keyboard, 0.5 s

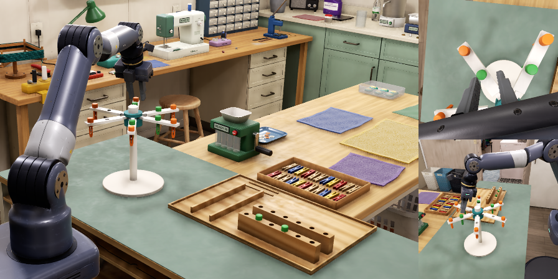R -211 587 1964, 8 95 30, 95 2 -30, 30. Base. Camera 869, 1 35 94, 100 -4 0

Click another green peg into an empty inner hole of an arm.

> d94 r7 s99 k3 e11 j4
